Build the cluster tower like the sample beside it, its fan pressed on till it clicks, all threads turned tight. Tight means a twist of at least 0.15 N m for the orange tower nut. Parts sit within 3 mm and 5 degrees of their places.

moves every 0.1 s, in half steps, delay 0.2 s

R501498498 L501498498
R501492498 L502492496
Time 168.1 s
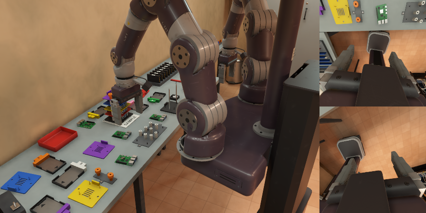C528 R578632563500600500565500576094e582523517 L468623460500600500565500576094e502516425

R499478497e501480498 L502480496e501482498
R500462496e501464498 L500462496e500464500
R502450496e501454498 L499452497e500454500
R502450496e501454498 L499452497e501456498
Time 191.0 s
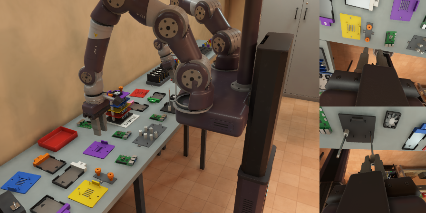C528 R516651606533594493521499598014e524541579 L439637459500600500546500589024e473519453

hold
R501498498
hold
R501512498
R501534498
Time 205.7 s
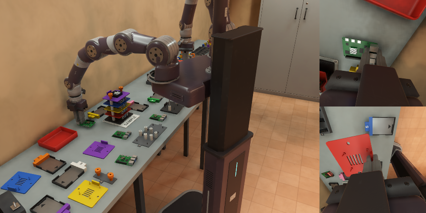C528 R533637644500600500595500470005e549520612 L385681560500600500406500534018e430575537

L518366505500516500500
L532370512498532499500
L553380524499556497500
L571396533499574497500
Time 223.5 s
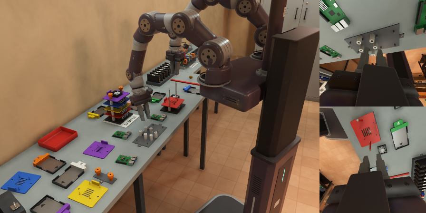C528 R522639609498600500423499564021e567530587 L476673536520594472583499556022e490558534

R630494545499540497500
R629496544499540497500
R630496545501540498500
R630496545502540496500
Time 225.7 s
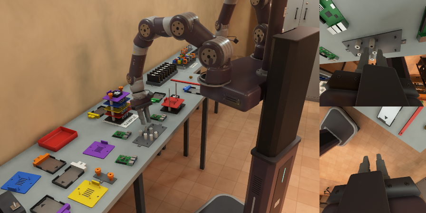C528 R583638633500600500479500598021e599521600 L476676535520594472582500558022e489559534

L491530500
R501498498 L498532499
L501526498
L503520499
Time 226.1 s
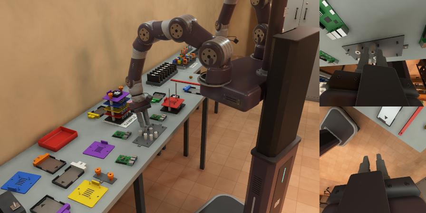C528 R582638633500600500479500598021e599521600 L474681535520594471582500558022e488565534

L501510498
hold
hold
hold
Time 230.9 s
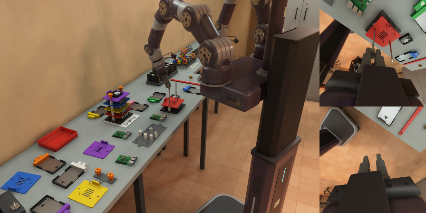C528 R583637633500600500479500598021e599520600 L506649587534594502494500600013e511542548

L501510498
L501508498
hold
hold
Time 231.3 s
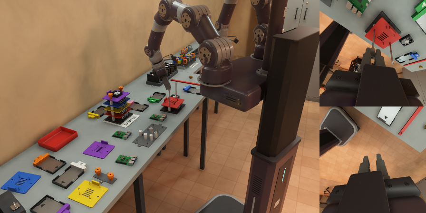C528 R583637633500600500479500598021e599520600 L506651587534594502494500600013e511543549

hold
L500516496
L500536496
L502556496
L501566498
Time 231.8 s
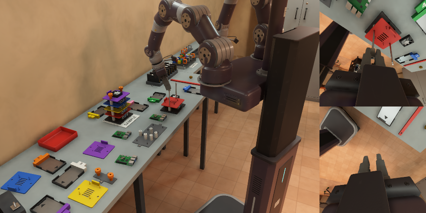C528 R583637633500600500479500598021e599520600 L506654587534594502495500600013e510546550

L501572498500500500500
L502570496
L500554496
L500534496
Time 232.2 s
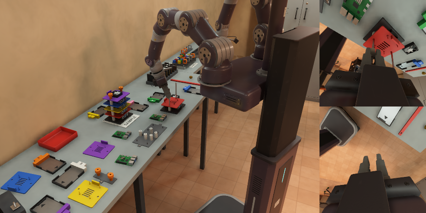C528 R583637633500600500479500598021e599520600 L506668587535594501495501600013e508558553

L501516498
hold
L501498498
hold
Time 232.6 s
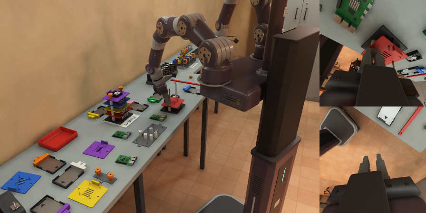C528 R583637633500600500479500598021e599520600 L506674587535594502495500600013e507563554

L499498497500500500510
L501498498500500500507
hold
hold
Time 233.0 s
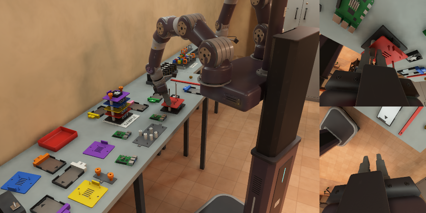C528 R583637633500600500479500598021e599520600 L506674587535594502495500600020e507563554

L499494497
L499468497
L501436498
L500402500
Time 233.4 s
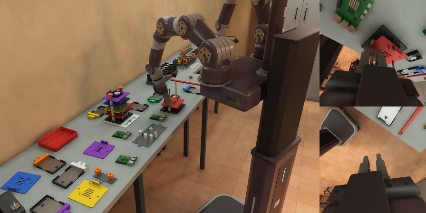C528 R583637633500600500479500598021e599520600 L506672587535594502494500600020e508561553

L500384496
L496378486
L488394471
L473450440
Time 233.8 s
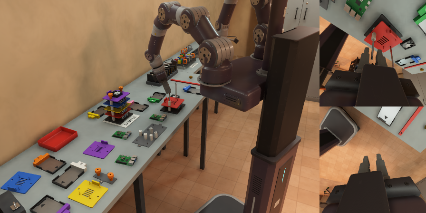C528 R583637633500600500479500598021e599520600 L506650586534594502494500600020e511542548

L459512410498498499500
L453548393
L451554392
L453556393500498500500
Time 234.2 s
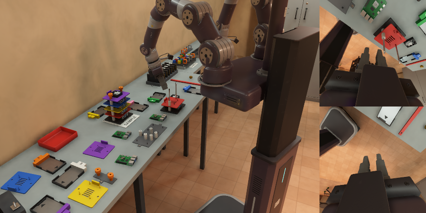C528 R583637633500600500479500598021e599521600 L499648570534594503493500600020e505537539

L455556394
L456556395
L455556397
L458554405
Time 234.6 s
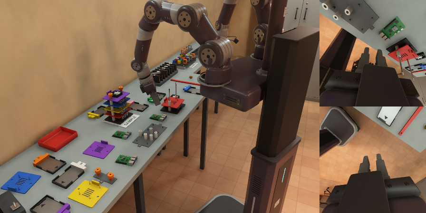C528 R583637633500600500479500598021e599520600 L489660549535594503492499600020e494544529

L465552418499498502500
L477550445
L488546471
L497528489
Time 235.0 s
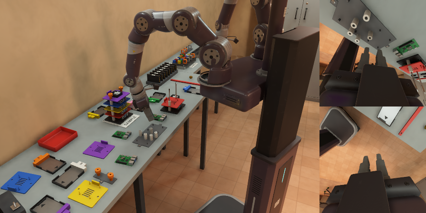C528 R583637633500600500479500598021e599521600 L482671532535594504491499600020e485553520

L502510496
L503500499
hold
L501502498
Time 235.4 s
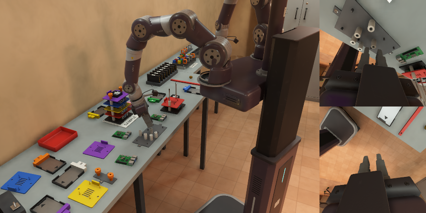C528 R583637633500600500479500598021e599521600 L481675531534594503491500600020e484556519

L498520499
L497538501
L497542501
L500534500
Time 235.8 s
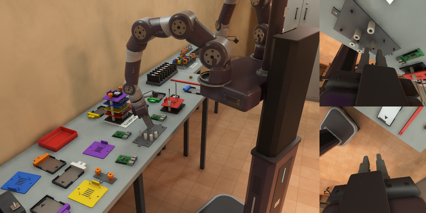C528 R583637633500600500479500598021e599521600 L481679531534594503491500600020e483560520

L501516498
hold
hold
hold
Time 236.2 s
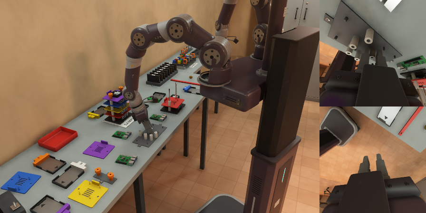C528 R583637633500600500479500598021e599520600 L481684531534594503491500600020e482564520

L503500499500500500479
hold
hold
L500498500
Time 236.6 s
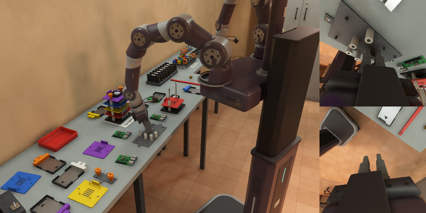C528 R583637633500600500479500598021e599521600 L481684531534594503491500600013e482564520

L500494500
L501470498
L503438499
L505406507
L509392516
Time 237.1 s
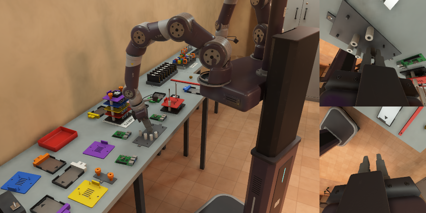C528 R582637633500600500479500598021e599521600 L481678531534594503491500600013e483559519

L520392535498498499500
L528402558498494499500
L539422580499492497500
L547444595501492498500
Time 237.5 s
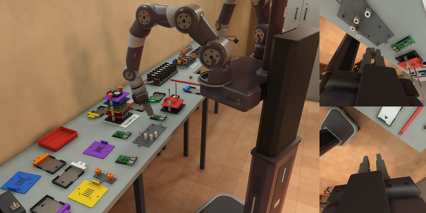C528 R583637633500600500479500598021e599521600 L484657539533594503489500599013e492540522

L550460606501490498500
L551470609501490498500
L551476609501490498500
L550478611503490499500
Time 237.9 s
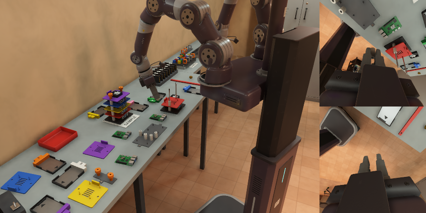C528 R583637633500600500479500598021e599521600 L493647560533594505483501598013e502535532

L553478610503490499500
L553476610503490499500
L552476611503488499500
L551478609501490498500
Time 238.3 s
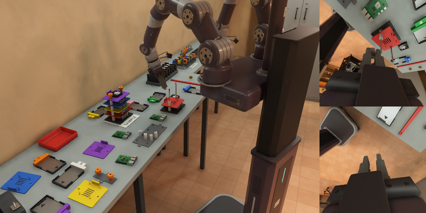C528 R583637633500600500479500598021e599520600 L503643583533594507476501597013e510535543

L547492600501490498500
L540508582502492501500
L525526550
L509534521503498499500
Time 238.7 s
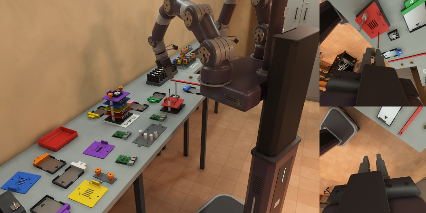C528 R583637633500600500479500598021e599520600 L512641603532594509470501595013e517540552

L501528503
hold
hold
hold
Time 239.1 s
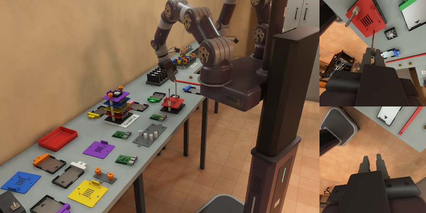C528 R583637633500600500479500598021e599520600 L513647606533594510469500595013e517545555

L515500501
L525502504501498498500
L521502502
hold
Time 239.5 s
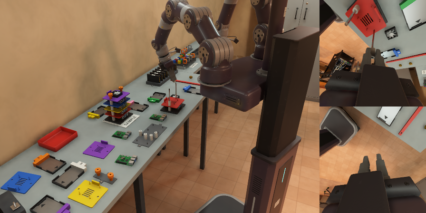C528 R583637633500600500479500598021e599520600 L516647607533594511468500595013e518545555

hold
hold
hold
hold
L500498496
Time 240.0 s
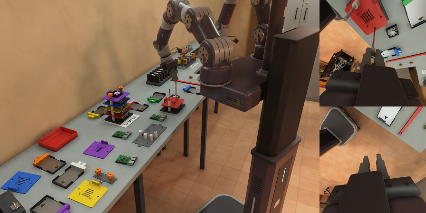C528 R583637633500600500479500598021e599520600 L517647607533594511468500595013e519545555

hold
hold
L499498497
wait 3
L499500497
L499504497
L499508497
L502510496
L502510496
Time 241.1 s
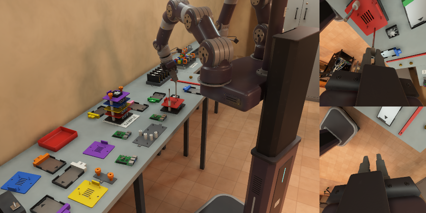C528 R583637633500600500479500598021e599520600 L517648607533594511468500595013e518546556

L501510498
L499508497
L499504497
hold
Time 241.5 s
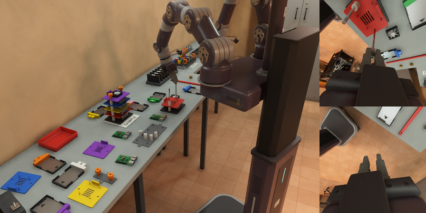C528 R583637633500600500479500598021e599520600 L517650607533594511468500595013e518548556

hold
L500516496
L501536498
L501556498
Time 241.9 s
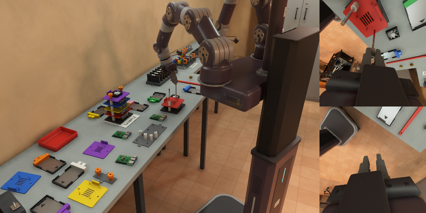C528 R583637633500600500479500598021e599520600 L517651607533594511468500595013e518549556

L499566497
L500572496502500501500
L500568496
L502554496
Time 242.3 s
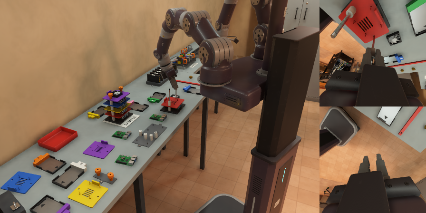C528 R583637633500600500479500598021e599520600 L517663607534594510468501595013e517559559

L501536498
L499516497
L499504497
hold
